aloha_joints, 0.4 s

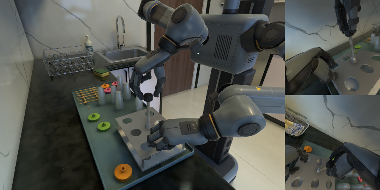R joints 106 22 -87 86 74 -91 112, 592 109 194, -1 0 -100, 89 -45 -1, 30, tips 17 23 124, 26 70 125, 6 70 125, -13 42 58. L joints 24 68 -29 110 83 -33 12, 614 199 82, 12 -49 -86, -87 36 -33, 22, tips 17 -27 124, 25 -66 125, 6 -67 124, -13 -40 67. Torso joints 627. Base. Camera 851 463 428, -49 -73 -48, -82 57 -2
[0.416, 1.180, -0.501, 1.925, 1.450, -0.574, 0.207, 0.23, 0.017, -0.027, 0.124, 0.025, -0.066, 0.125, 0.006, -0.067, 0.124, -0.013, -0.040, 0.067, 1.858, 0.390, -1.526, 1.506, 1.297, -1.595, 1.950, 0.32, 0.017, 0.023, 0.124, 0.026, 0.070, 0.125, 0.006, 0.070, 0.125, -0.013, 0.042, 0.058, 0.627, 0.000, 0.000, 0.000]

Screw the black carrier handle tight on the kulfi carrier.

[0.414, 1.174, -0.507, 1.918, 1.450, -0.573, 0.199, 0.29, 0.014, -0.022, 0.124, 0.025, -0.066, 0.125, 0.006, -0.067, 0.124, -0.013, -0.041, 0.067, 1.742, 0.657, -1.475, 1.738, 1.211, -1.103, 1.201, 0.35, 0.017, 0.021, 0.124, 0.025, 0.072, 0.125, 0.006, 0.072, 0.125, -0.013, 0.040, 0.065, 0.627, 0.000, 0.000, 0.000]
